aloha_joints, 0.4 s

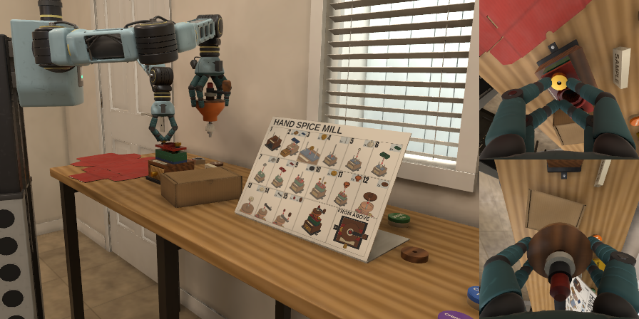R joints 91 40 -79 96 -88 102 -147, 490 -157 302, 0 0 -100, 92 39 0, 76, tips 19 -45 131, 19 47 131, -19 47 131, -19 -45 131. L joints 107 40 -123 119 -87 61 68, 388 115 154, -1 -8 -100, 99 -11 0, 19, tips 18 17 130, 19 -17 131, -19 -5 127, -19 7 127. Torso joints 822. Base. Camera 158 -1412 406, 32 92 -21, 95 -32 1
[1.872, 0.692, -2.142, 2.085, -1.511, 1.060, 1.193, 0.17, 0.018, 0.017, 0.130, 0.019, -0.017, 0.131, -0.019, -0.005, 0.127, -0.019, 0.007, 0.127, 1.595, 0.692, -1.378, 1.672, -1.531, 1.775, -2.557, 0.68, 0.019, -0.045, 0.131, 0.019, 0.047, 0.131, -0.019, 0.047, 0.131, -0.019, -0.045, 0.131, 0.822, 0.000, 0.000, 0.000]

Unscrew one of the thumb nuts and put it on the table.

[1.904, 0.678, -2.173, 2.089, -1.596, 1.055, 2.404, 0.03, 0.018, 0.006, 0.126, 0.019, 0.003, 0.123, -0.019, 0.002, 0.123, -0.019, 0.000, 0.124, 1.597, 0.692, -1.376, 1.673, -1.530, 1.777, -2.556, 0.55, 0.019, -0.018, 0.127, 0.023, 0.003, 0.122, -0.015, 0.004, 0.122, -0.015, -0.004, 0.123, 0.821, 0.000, 0.000, 0.000]
